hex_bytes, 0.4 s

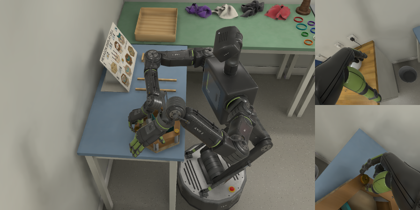R -151 1242 947, 0 100 0, -100 0 9, 8, tips -1 29 125, 31 60 126, 7 45 69, -10 41 63, -21 40 56. L -64 920 618, 1 100 0, 97 -1 26, 96, tips 15 12 123, 21 -106 124, 4 -106 125, -13 -107 122, -28 -104 102. Base. Camera 2207, -2 75 67, 100 3 0

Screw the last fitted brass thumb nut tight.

800800800800800800FFF8C48817F179A7527BB800800800800800800800800800800800800800800800000800800800800800800800800800800800800800800800800800800
